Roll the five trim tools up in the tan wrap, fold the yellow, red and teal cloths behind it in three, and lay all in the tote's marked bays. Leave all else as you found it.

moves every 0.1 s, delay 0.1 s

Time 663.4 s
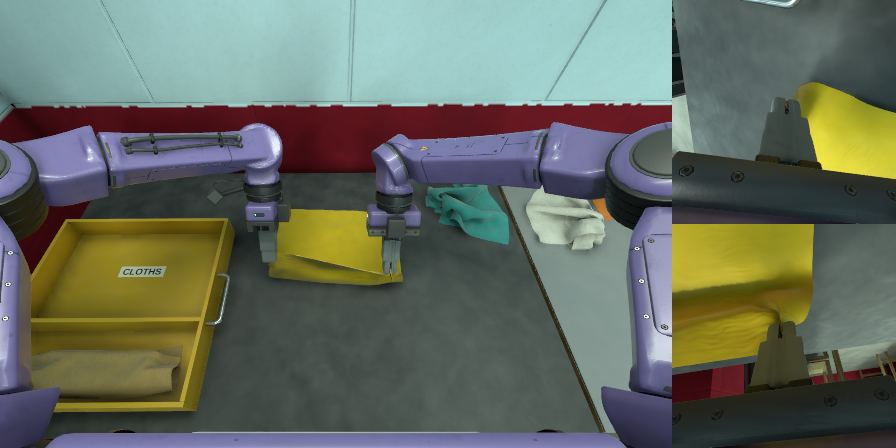C554 R527642323501581442600500500003e583557305 L467639328500585448500552585002e410559302 E500554

R499513519479500500500 L501511519486500500500
R499514519480500500500 L501512518487500500500
R499514518482500500500 L501513516488500500500
R499513516484500500500 L501512514490500500500
R499511512487500501500 L500510511492500500500
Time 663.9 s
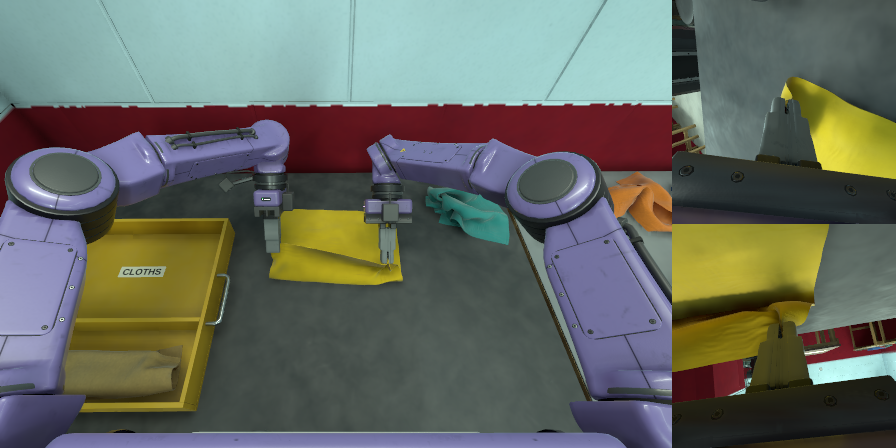C554 R527647330501562422600499501003e566570310 L467643335500574433500567574002e423567307 E500554

R498508509491500501500 L500508507495500500500
R497504505 L500505504497500500500
hold
hold
hold
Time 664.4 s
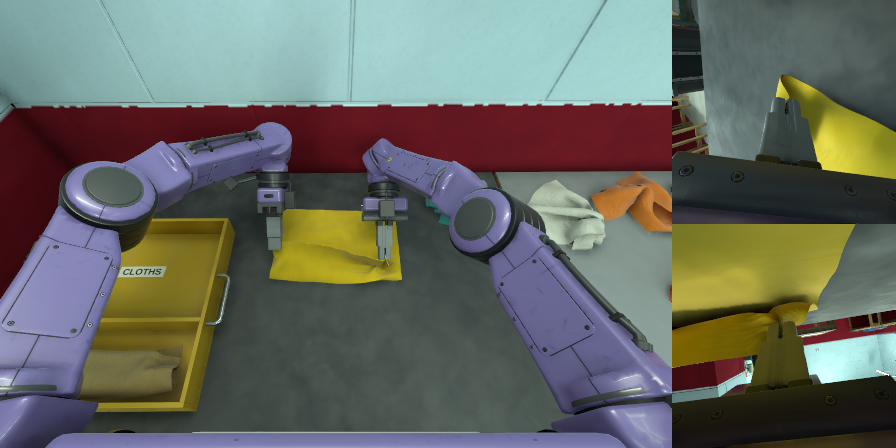C554 R526649333501554416600500501003e553583308 L467646338501570428500572570002e431574309 E500554

hold
hold
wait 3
R502499501500501500511
R504499501500500500524
R506499502
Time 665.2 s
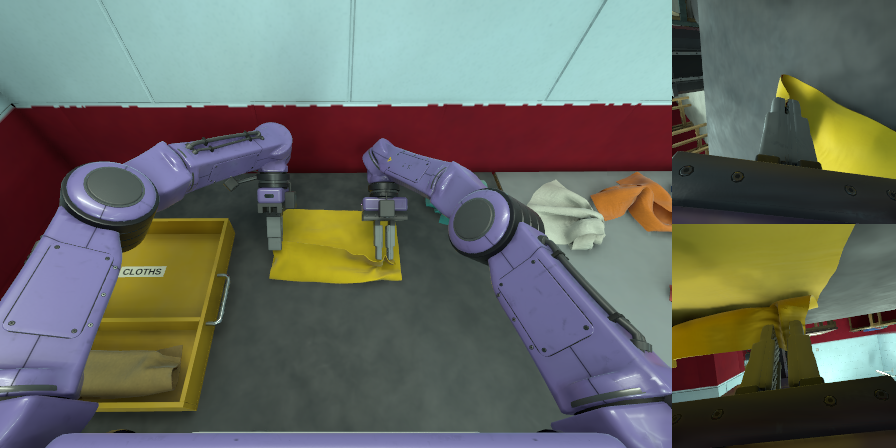C554 R527649333500554416600500501025e552584308 L467646338501570428500572570002e431574309 E500554

R506498502
R505497505502500500500
R504496507504500500500
R503495511509500500500
R502494513513500500504
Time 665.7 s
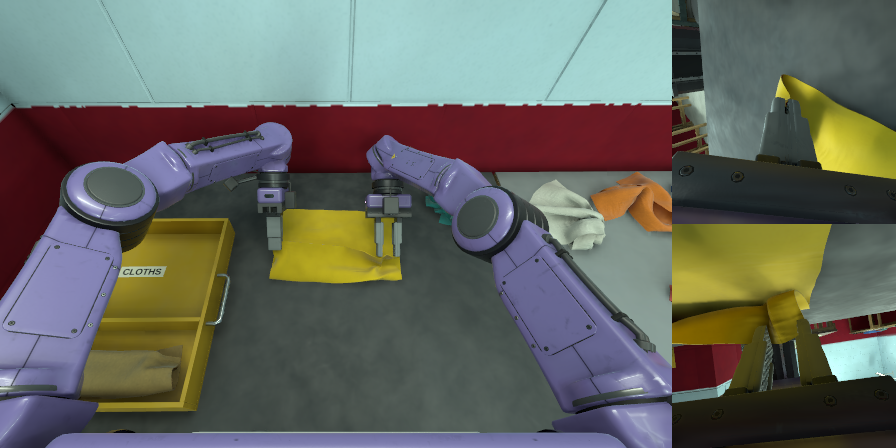C554 R529648335501556417600500501027e553583309 L467646338501570428500572570002e431574309 E500554

R501492517517500500500
R500491519520501500500
R500490521522501500500
R500490521522501500500
R500490520521500500500
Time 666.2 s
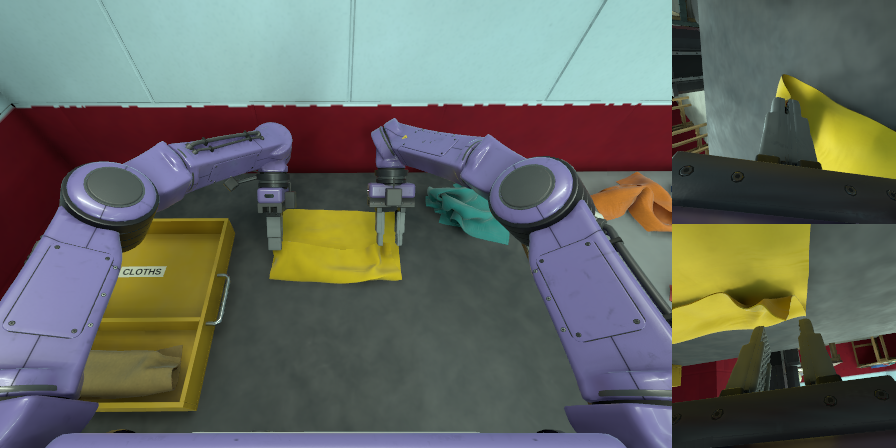C554 R529646342501574432600500501031e562572310 L467646338501570428500572570002e431574309 E500554

R500491518519500500504
R500492515516500501500
R500494511512500501500
hold
hold
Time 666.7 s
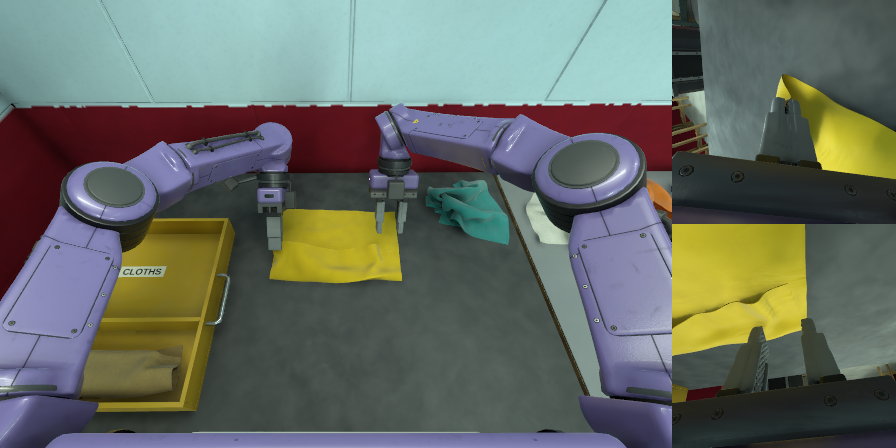C554 R529643348500586450600500500035e570563309 L467646338501570428500572570002e431574309 E500554

hold
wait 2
L500503504501500500500
L499507508503500500500
L498514514505500500500
L497518518507500500500
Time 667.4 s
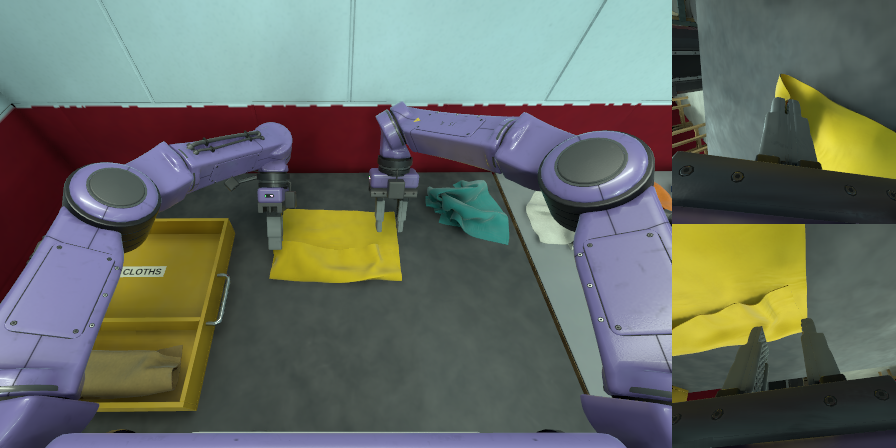C554 R529642348500588452600500501035e571562309 L467646339501570429500571570002e432575309 E500554

L497518519507500500500
L498516517506500500510
L499509512505500501507
L500504507503500501510
L500499504
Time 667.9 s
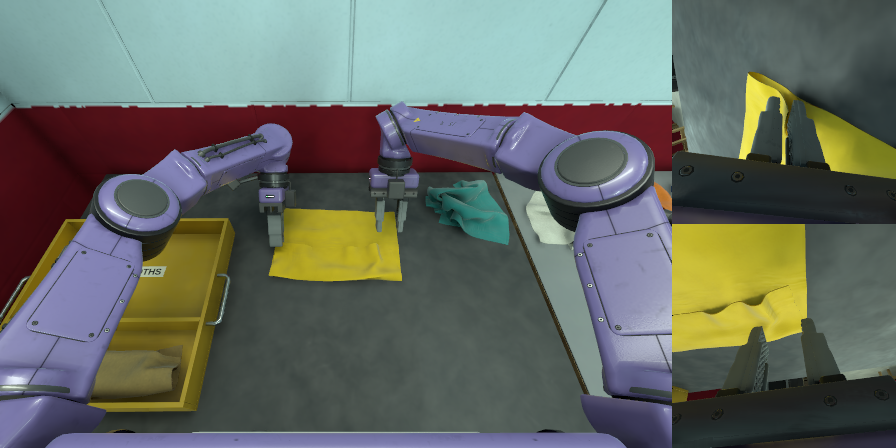C554 R529642348500588452600500501035e571562309 L466652344501575434500566575011e436580309 E500554

hold
L500498501
hold
hold
hold
hold
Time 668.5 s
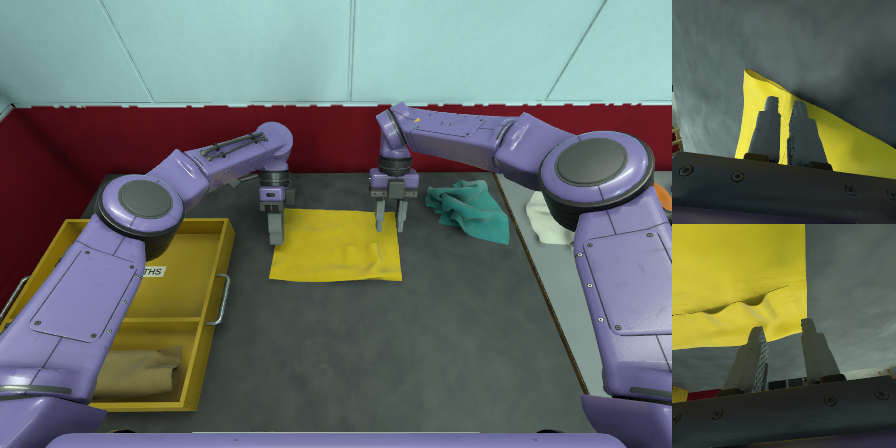C554 R529642348500588452600500501035e571562309 L466652346500577436499564577014e437579309 E500554

hold
R500500505503500500500 L500498504503500500503
R500501510505500500497 L500495510506500500504
R501502517510500500500 L501492518512500500500
R501502522513500500500 L501490524516500500500
R502503523514500500500 L501490526517500500500
R501502522513500500500e504497499 L501491525517500499500e488484500
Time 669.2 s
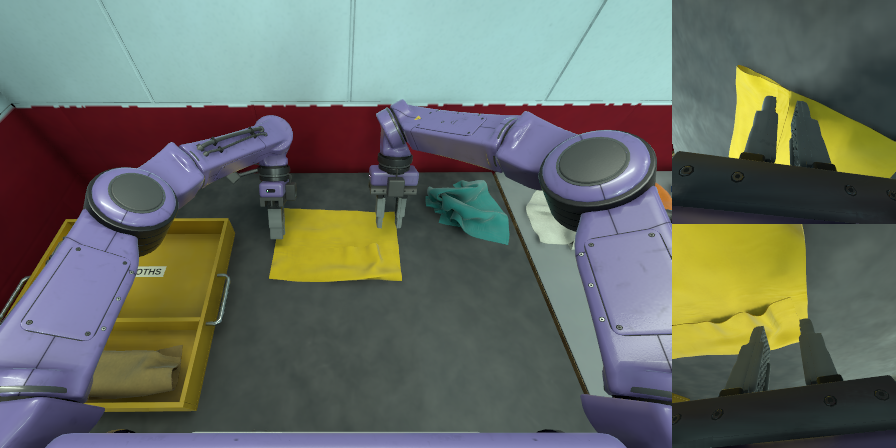C554 R530643352500591459600500501032e571562309 L466650350500582443499557582018e435576309 E500554

R501502519511500500500e501495499 L501494521514502499503e490489499
R500502515509500500497 L501497517512504499500
R500502512507500500500 L501498514510506499500
R500502510506500500500 L501499512509507498500
R501502509506500500500 L501499510508509498500
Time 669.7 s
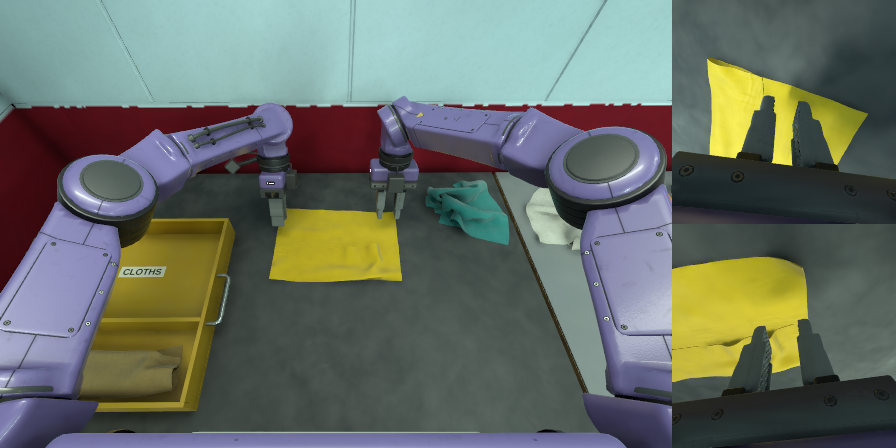C554 R530644360500596473600500501029e572561308 L467648358499592460503540592021e432571309 E500554

R501502509506500500500 L501500510507511497500
R501501508506500500500 L500499510507513497500
R501501508505500500500 L501499510507515497500
R501501508505500500500 L501499510507517497500
R500502508505500500500 L502499509506518497500
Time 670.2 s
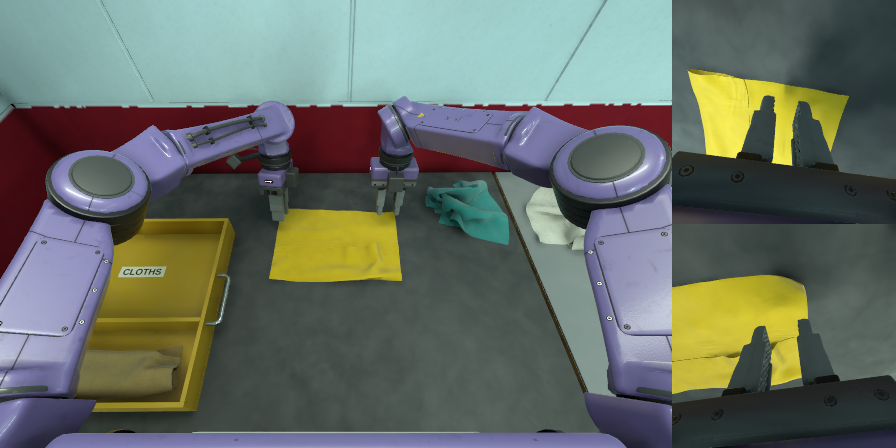C554 R530645363500598480600500501029e573560308 L467648362497595469518531594021e431569309 E500554

R500502508505500500500 L502500509506520496500
R500502507505500500500 L502500508506521496500
R501502507504500500500 L501500508506522496500
R501502506504500500500 L501499508506523496503
R501502506504500500500 L502499508505524496500
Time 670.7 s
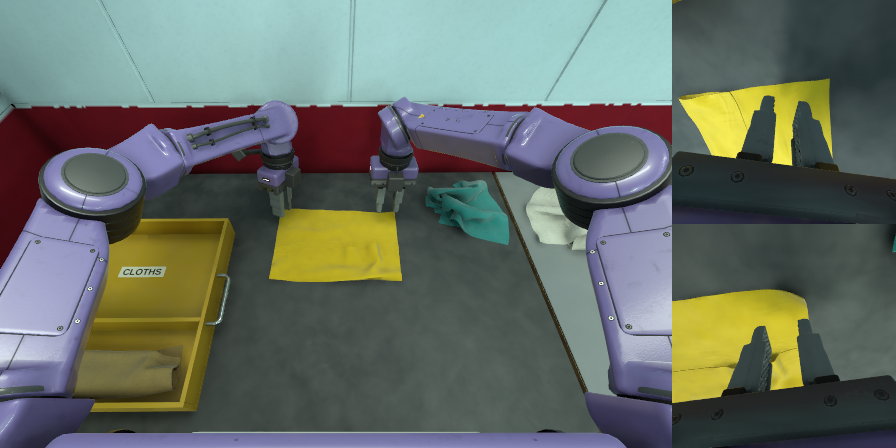C554 R530645366500599486600500501029e573560308 L467648366495598478543522588021e430569308 E500554

R500502506504500500500 L502499508505525496500e494502499
R500501506504500500500 L502500507505526496500e492504499
R500501506504500500500 L502500507505526496500
R500501506504500500500 L502500507505526496500
R500501505 L502499506504525496500
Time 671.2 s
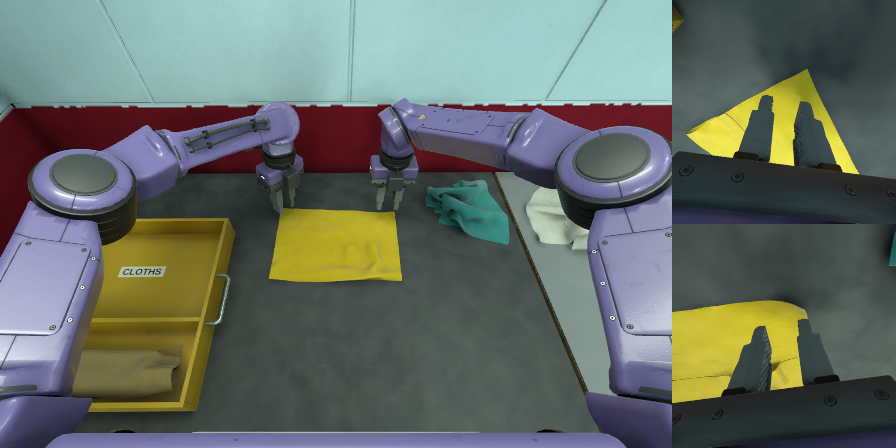C554 R530646369500600492600500501029e574560308 L468648369494599487571513569024e428569308 E500554

R501501504503500500500 L503499506504525497500
R501501504503500500500 L503499505504524497500
R501502504503500500500 L503500505503523497500
R500501504 L502500504503522497500
R500501504502500500500 L502500504503521497500
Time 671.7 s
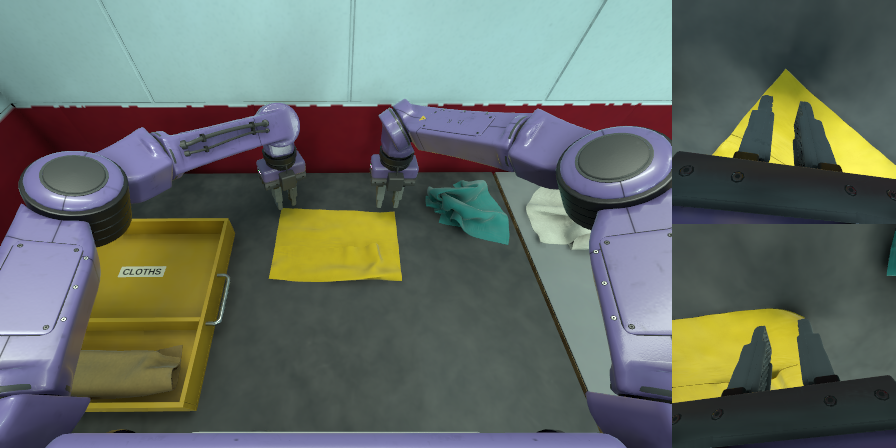C554 R531646370500600496600500501029e574560308 L469647371496600494590506543024e426569308 E500554

R500501503502500500500 L502500504503520497500
R500501503502500500500 L502500504502518497500
R500501502502500500500 L502500503502517498500e495506499
R500501502 L502500502502515498500
R500501502 L501499502502513499503
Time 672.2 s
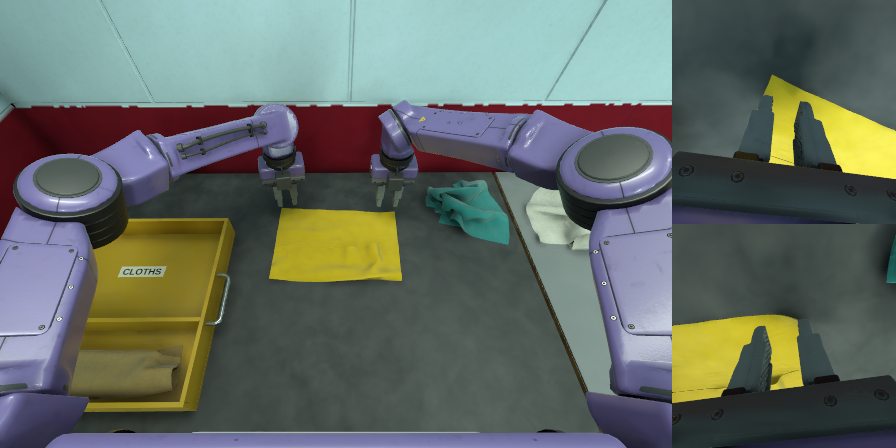C554 R531647372500600498600500501029e574561308 L470647373498600498598502517024e424570308 E500554

R500500502501500500500 L501499502501511499500
R500500501501500500497 L501499502501509499500
L501500501
L501500500500504499500
L500500500
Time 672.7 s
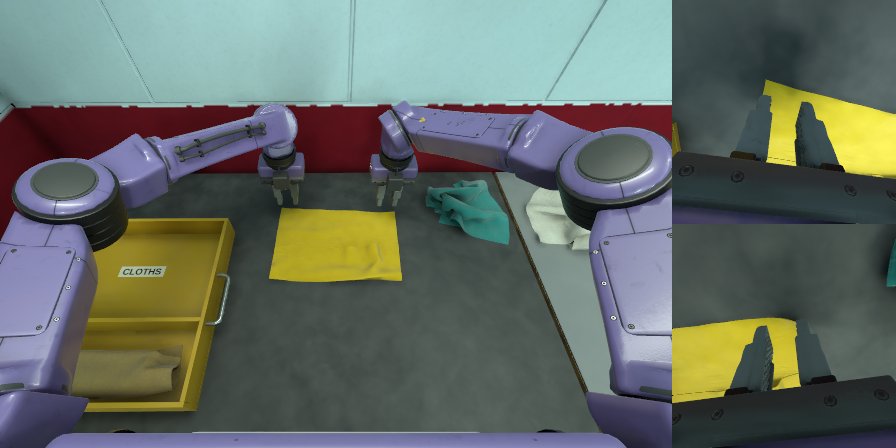C554 R531647372500600500600500501026e574561308 L470647374500600500600500503027e423571307 E500554

L500500500500502500500
hold
hold
hold
hold
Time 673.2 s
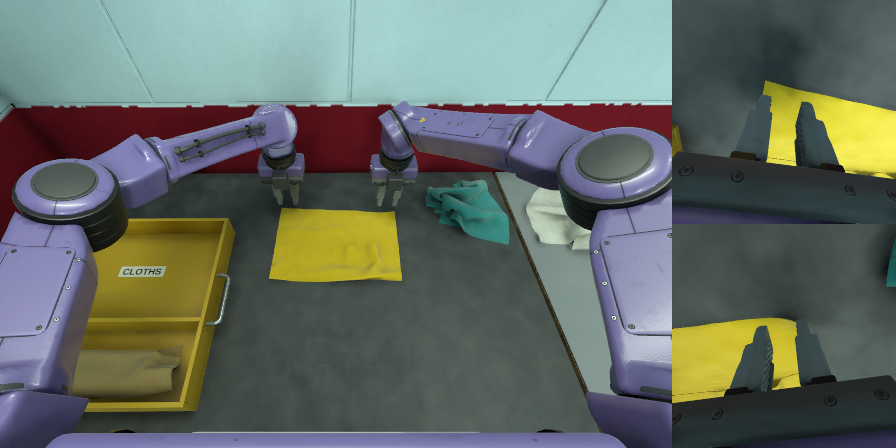C554 R531647372500600500600500501026e575561308 L470647374500600500600500500027e423572307 E500554

R500500500
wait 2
R499508500 L500508501
R498516500 L501516502
R497524500 L501524503
R496527500 L502527504
R497524500 L501523503
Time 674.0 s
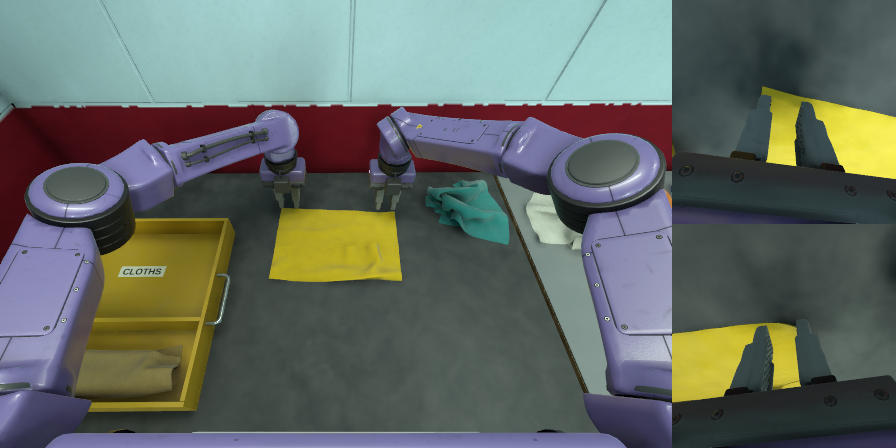C554 R530652372500600500600500501026e574563309 L470652374500600500600500500027e425574308 E500554

R498518500 L501518501
R500511500 L500511500
R500507500 L500507500
hold
L500502500500500500497
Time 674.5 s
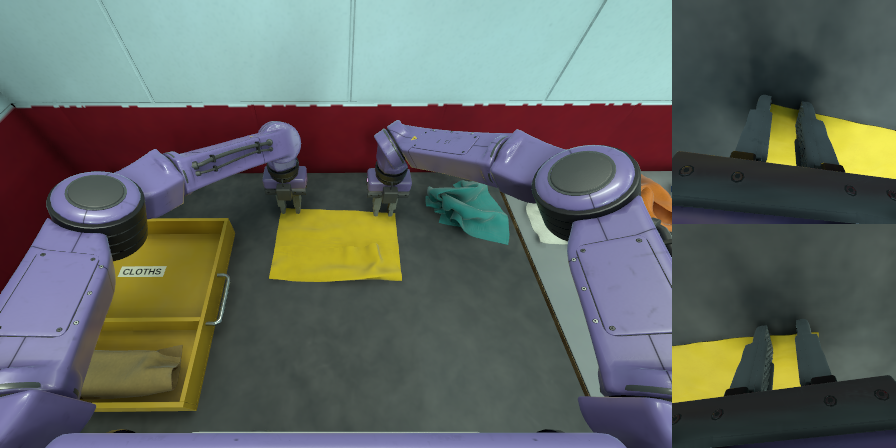C554 R530658373500600500600500501026e572567309 L471658375500600500600500500027e427577308 E500554

L500502500500500500496
hold
L500502500500500500503
hold
hold
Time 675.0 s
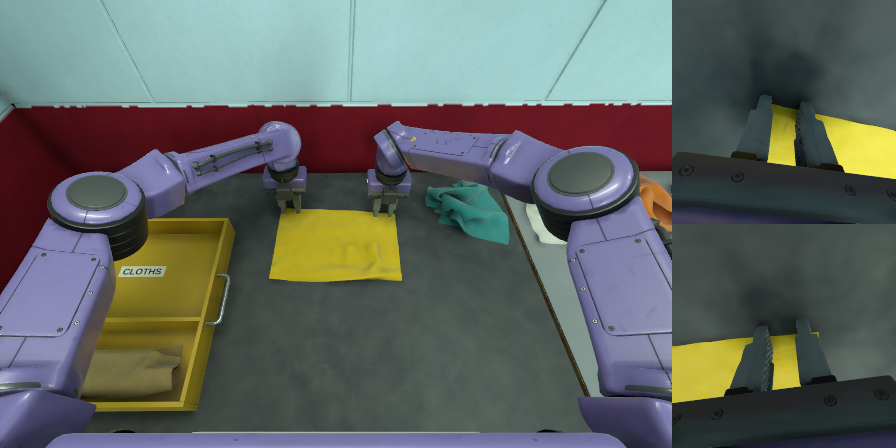C554 R530658373500600500600500501026e572568309 L471658375500600500600500500026e427577308 E500554

hold
R499501500500500500495 L501502500500499500495
R499501500500500500490 L501502500500499500490
R498501500 L502502500
R497501501500500500495 L503502500500500500494
R496501501 L504502500
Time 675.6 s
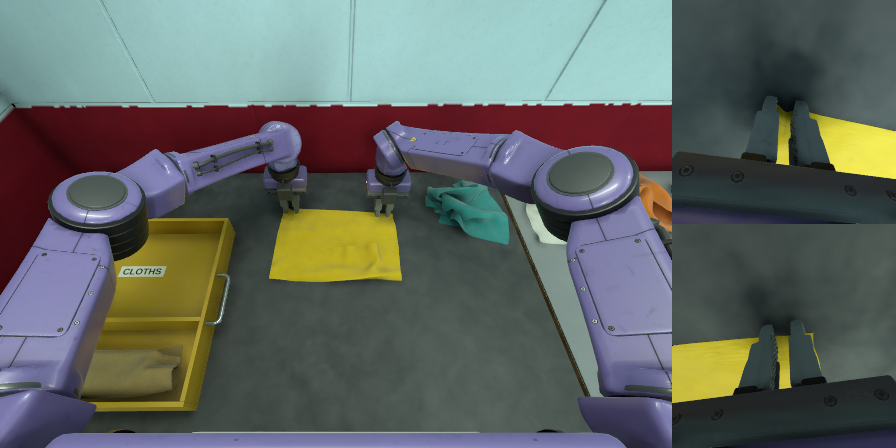C554 R529658373500600500600500501011e572568310 L471658375500600500600500501011e427577308 E500554

R495501501500500500497 L505502500500500500497
R495501500 L505502500
R496501500500500500495 L504502500500500500495
R497501501 L503502500
R498501501 L502502500
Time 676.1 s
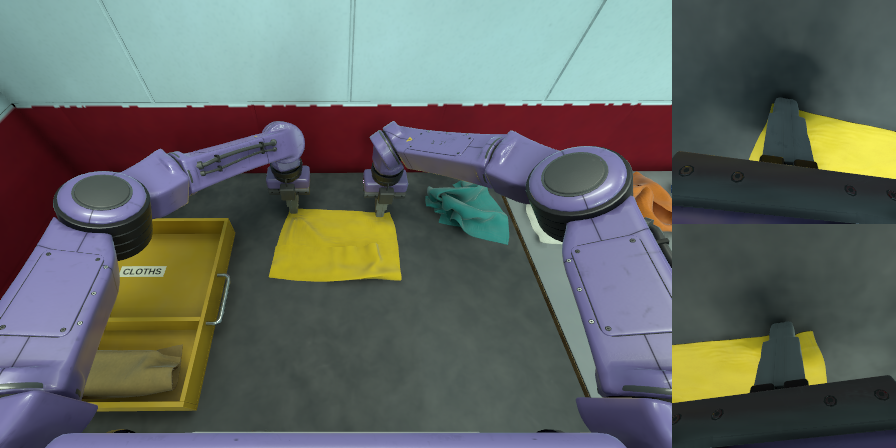C554 R527658373500600500600500501000e570568310 L473658375500600500600500501000e429577308 E500554

L502502500
hold
hold
hold
R501500500500500500510 L499502500500500500510
R502500500500500500516 L498502500500500500516
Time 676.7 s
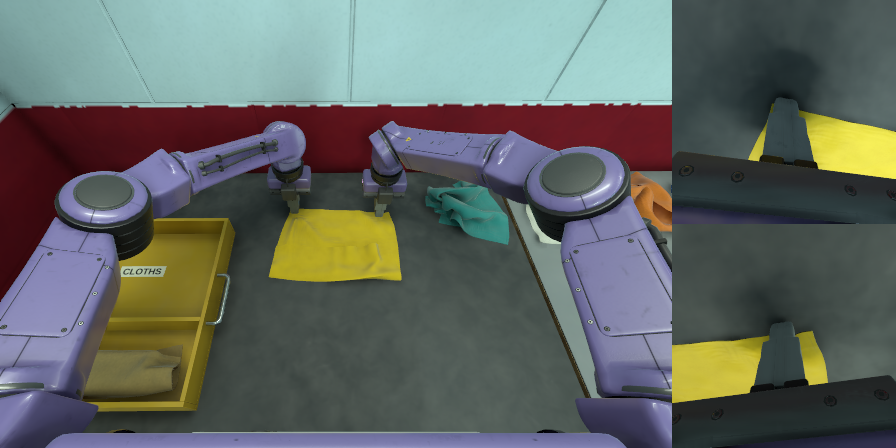C554 R527658373500600500600500501000e570568310 L473658375500600500600500501000e429577309 E500554

R504500501 L496501500
R505500501500500500508 L494501500500500500508
R506500501 L493501500
R505498500500500500509 L494499500500500500509
R502494500 L498495499
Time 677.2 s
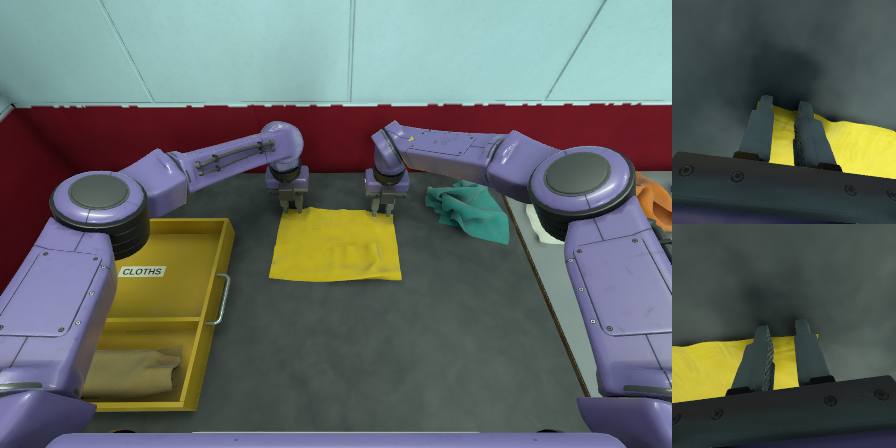C554 R529658373500600500600500501033e571568309 L472658375500600500600500501032e428577308 E500554

R499489499500500500509 L501491499500500500510
R496486499 L504487499e498496500
R495485499 L505486498
R496489499 L504489498
hold
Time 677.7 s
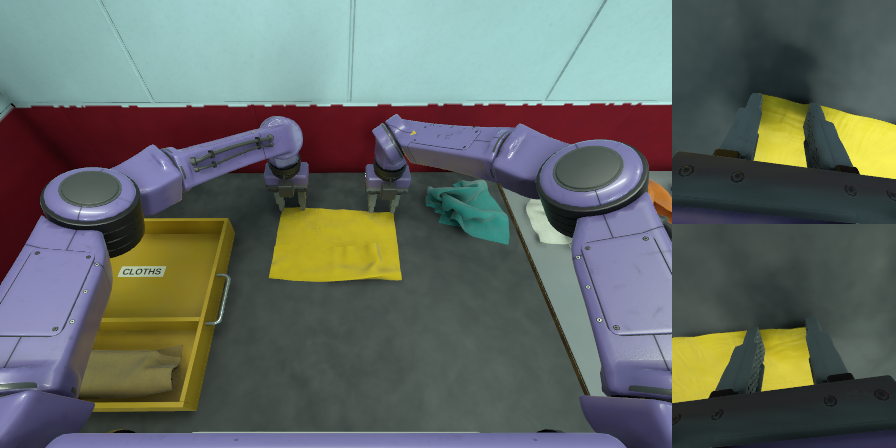C554 R528654372500600500600500501042e572565309 L472654374500600500600500501042e427576308 E500554

L501497500
hold
hold
hold
R500502500 L501502500
R499505499 L502505500
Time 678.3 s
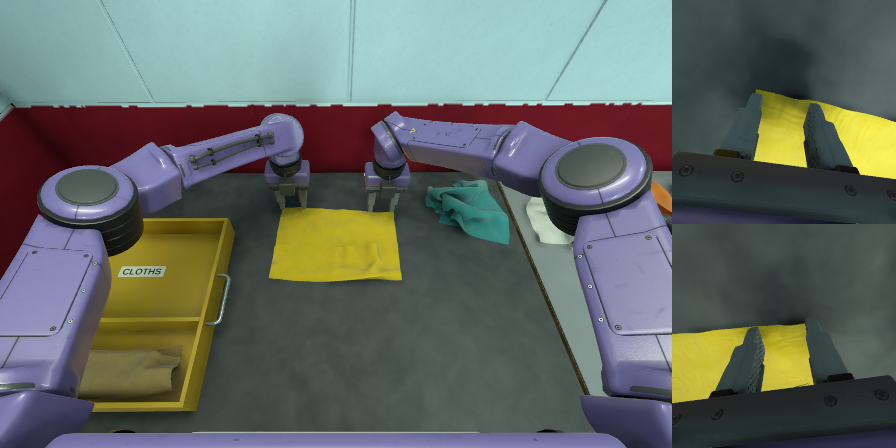C554 R528653372500600500600500501042e572564309 L473653374500600500600500501042e427575308 E500554

R498509499 L503508500
R498511498 L503510500
R498511499 L502510500
R499510499 L501510499
R500508500 L500508500
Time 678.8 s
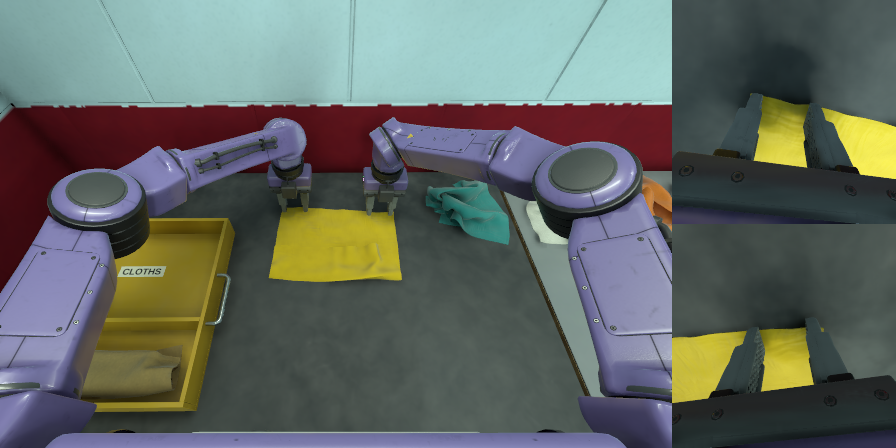C554 R527656372500600500600500501042e571566309 L474656374500600500600500501042e428576308 E500554

R500506500 L500507500
R500504500
hold
hold
hold
hold
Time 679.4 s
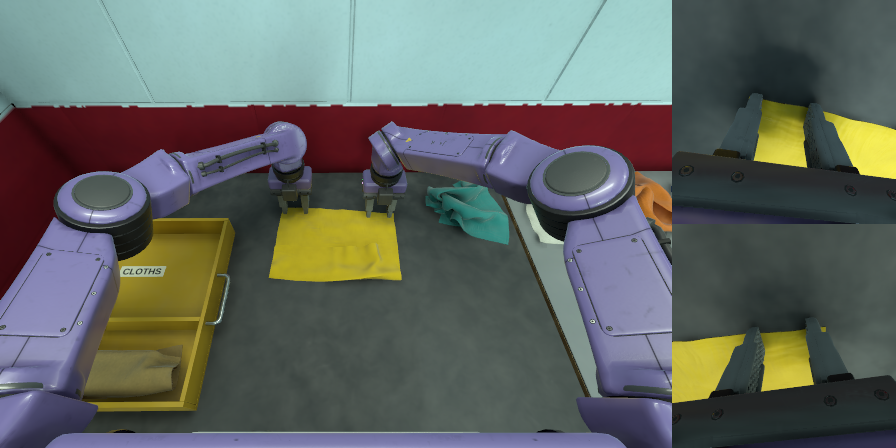C554 R527658372500600500600500501042e571568310 L474658375500600500600500501042e429578308 E500554

R500501500500500500493 L501502500500500500492
R499501500500500500490 L501502500500500500490
R498501500500500500493 L502502500500500500493
R496501501500500500490 L503502500500500500490
R496501501 L505502500
R495501501500500500492 L505502500500500500490
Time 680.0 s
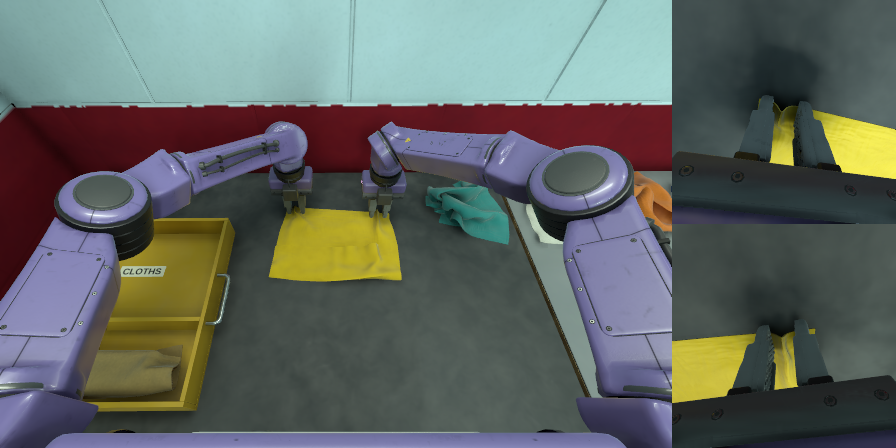C554 R526658372500600500600500501022e570568310 L474658375500600500600500501023e429578309 E500554

R494501500 L506502500
R494501500500500500494 L505502500500500500495
R494501500 L506502500
R495501501500500500495 L505502500500500500495
hold
